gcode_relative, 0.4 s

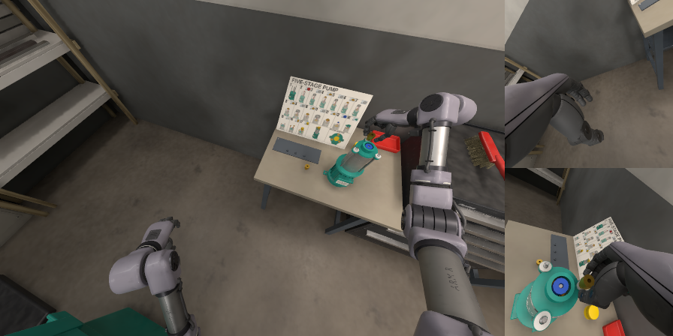R 594 -545 1051, -1 0 -100, 90 43 -1, 27, tips 15 25 124, 22 67 125, 5 68 125, -11 41 63, -27 38 57. L 346 262 914, -1 6 -100, -100 2 1, 60, tips 15 -10 125, 24 -84 126, 5 -84 125, -14 -85 122, -36 -84 109. Base. Camera 225 -9 1574, 48 -7 -87, -14 -99 0

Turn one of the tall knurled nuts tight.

T1 G91 G1 X0.8 Y-0.7 Z1.0 A0.0 B-0.5 C23.8 S5.2
T1 M100 (thumb) 0.0 6.1 -0.8
T1 M100 (index) -0.3 -4.2 -0.7
T1 M100 (middle) 0.0 -3.8 -0.9
T2 G91 G1 X0.0 Y0.0 Z0.0 A0.0 B0.0 C0.0 S59.8
